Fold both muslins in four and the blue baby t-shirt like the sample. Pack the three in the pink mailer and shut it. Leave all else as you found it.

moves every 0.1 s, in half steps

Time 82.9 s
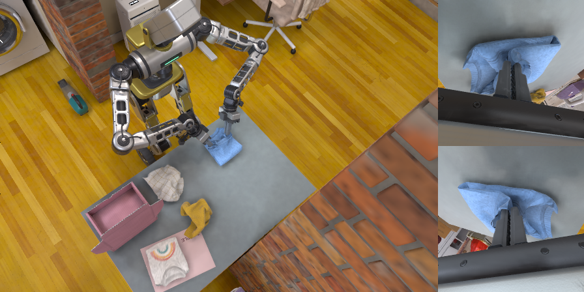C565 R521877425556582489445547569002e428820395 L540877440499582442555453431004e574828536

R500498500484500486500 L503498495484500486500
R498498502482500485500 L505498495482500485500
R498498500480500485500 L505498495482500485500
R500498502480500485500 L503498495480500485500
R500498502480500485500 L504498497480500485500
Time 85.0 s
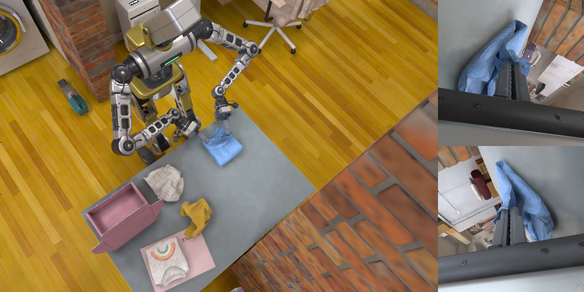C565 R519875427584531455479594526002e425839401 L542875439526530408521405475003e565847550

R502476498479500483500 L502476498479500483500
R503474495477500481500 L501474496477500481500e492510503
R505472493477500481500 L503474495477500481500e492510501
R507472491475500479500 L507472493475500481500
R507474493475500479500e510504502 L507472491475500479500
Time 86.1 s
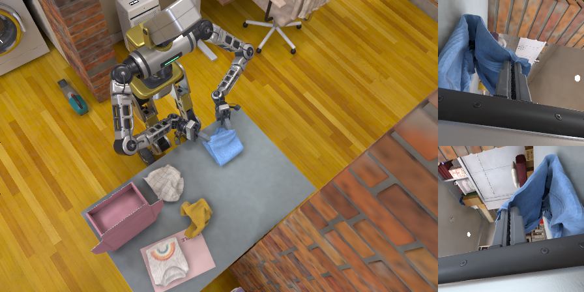C565 R522864424587492451505600493002e427842403 L544864436529492405495400507003e561852551

R498504502505500503500 L496504503505500503500
R493512509514500510500 L492514511514500510500
R490514512516500512510 L488516514516500512510
R491510509509500507506 L492508511509500507506
R495506507 L495504507502500502507
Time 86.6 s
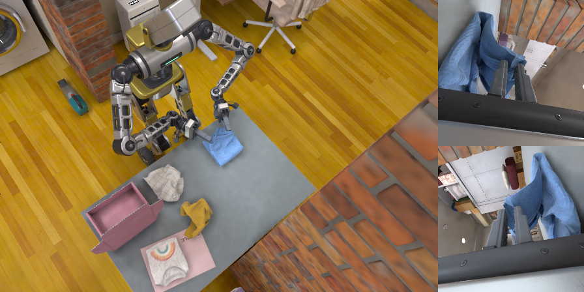C565 R520867426587501451499600501006e426842403 L542867438529502404501400498013e562851552

R495502507502500502508 L495502507502500502500
R485502520507500505514 L481502521505500505507
R466504541512500510500e497508505 L462504546512500510500
R461504548516500516506e497508505 L456506555518500513514
R469506539521500517500e498504502 L462506546523500517500
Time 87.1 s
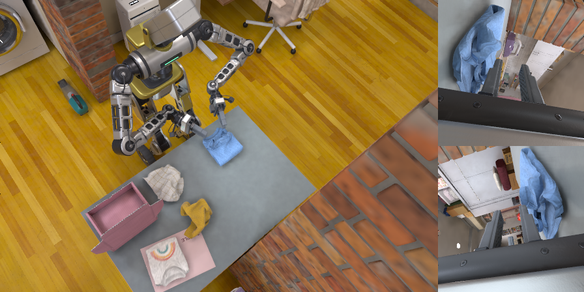C565 R514868434587512452492599510026e425844404 L535868447529512405508401490027e562850557

R481508525523500519507 L472508532523500519506
R486508516525500519500 L478508526523500519500
R488508512525502519507 L483510521523500519507
R491512509523500521500 L488510514525500519500
R497510507518500515500 L493508509518500515500
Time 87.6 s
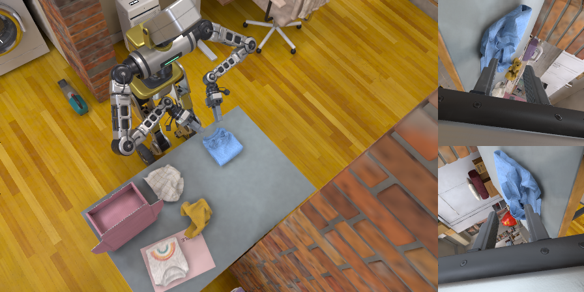C565 R510870438582538457474591532040e424843403 L530870454524538411525409468040e564847557

L496504503509500509500
hold
hold
hold
R507494491509500507500 L507494493507500507500
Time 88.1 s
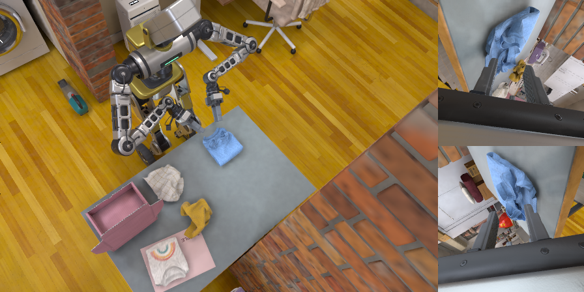C565 R510871439580543459471589536040e424842403 L529871454522543413529412464040e564846557

R514490484518498513497 L512488484516502514500
R516490484520498515500 L513486482519502517500e526464470
R514490484520498515500 L512486482519502517497
R514490484523498517500 L512488484521502517500
R516492484523498517500e500458484 L512490482521502519500
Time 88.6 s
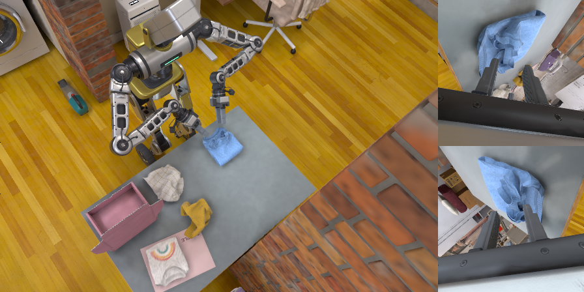C565 R514868434573561471458575552037e424834399 L533867449513561422541425448037e570838550

R516494484520498515500e502460488 L512492482521502519500
R514496484520498515500 L510494482519502517500
R514498484522498515500 L510496482519500517500
R514498484522500515500 L512496482521500517500
R513498482520500515500 L513498482521502517500
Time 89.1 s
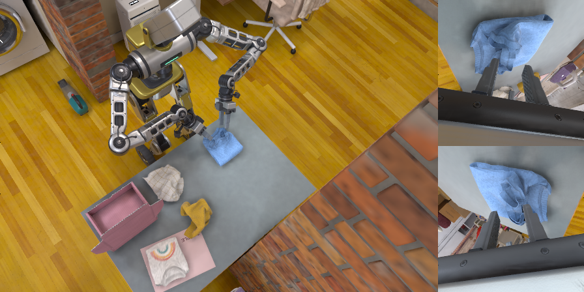C565 R518867429564576485449556565037e424825396 L536866444501576435552444435037e573832542

R515500482520498515497 L513502482519502517497
R517502481523498517497 L513502478519500517497
R517504481523500517500 L515502476521500517500
R515504480520500515500 L515504478521500517500
R513506482520500515500 L513504480519500517500
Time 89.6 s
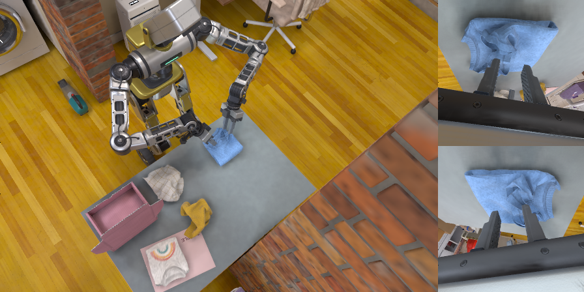C565 R522868424552586502441534573034e427821395 L540867438487586450559467427034e574828533

R513506482520500515500 L511506480519500517500
R512506484520500515500 L512506482519500517500
R508508489520500515500 L508506489519500517500
R507510495520500515500 L505506493518500515500
R504514497516500512500 L501512496514500512500
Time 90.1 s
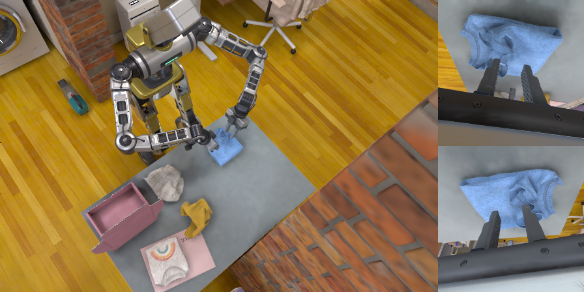C565 R525870421539590519438510578034e432821396 L542868435473590466562490422034e572828524

R500518500509500507500 L500518498509500509500
R498526500507500505500 L500526500507500505500
R500532500507500505500 L500530502507500505500
R500538500507500507500 L502536500507500505500
R500538500505500505500 L500536500507500505500
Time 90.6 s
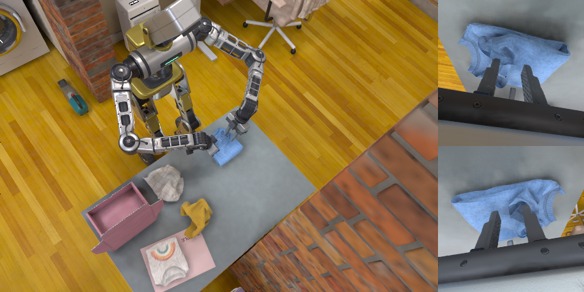C565 R525878421534591526437501578034e435824397 L542876435467590472563499422034e571831521

R500524500503500504500 L498522500
L500506500
hold
hold
R498502500 L498506500
R498504500 L498512500
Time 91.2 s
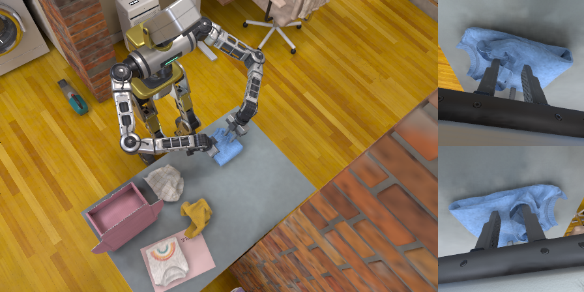C565 R525880421533591526437500578034e435826398 L542878435467590473563500422034e570832521

R498506500 L496514501
L496514501
R500502502
hold
hold
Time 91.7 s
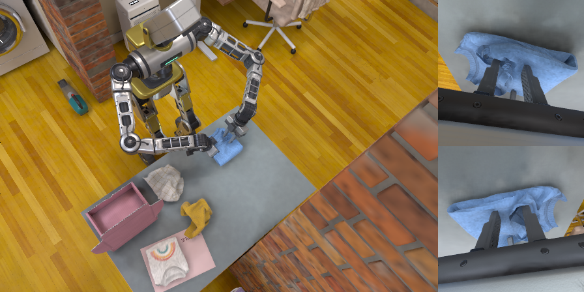C565 R525881421533591526438500578034e435826398 L541881435467590473563500422034e570833521

R500500500500500500490 L500500498500500500491
R498500500500500500490 L500500500
R498500500500500500503
hold
R500500500500500500491 L498500500500500500494
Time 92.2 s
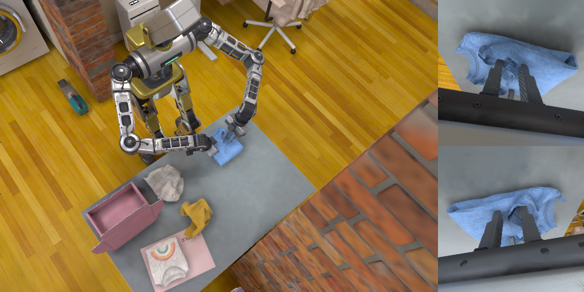C565 R525881421533591526438500578027e435826398 L541881435467590473563500422025e570833521

hold
R500500502
hold
hold
R500500500500500500494 L500500502500500500493
R498500500
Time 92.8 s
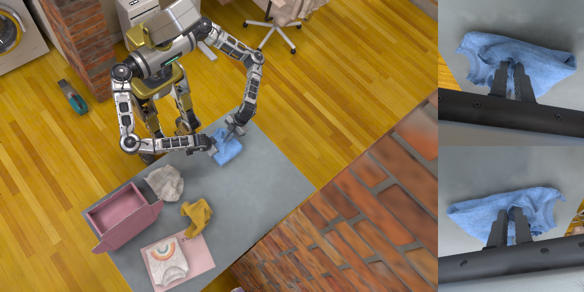C565 R525881422533591526438500578012e435826398 L541881435467590473563500422012e570833521

hold
L498500500
R500500500500500500496 L498500500500500500496
R500500502
hold
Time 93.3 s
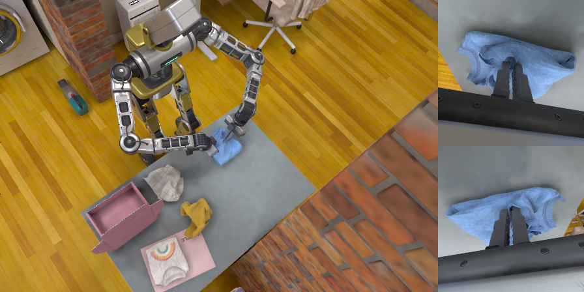C565 R524881422533591526438500578007e435826398 L541881435467590473563500422007e570833521

L500500502
R500500500500500500495 L500500502500500500495
R498500500e500496498
Re500496498
L500500500
R500500500
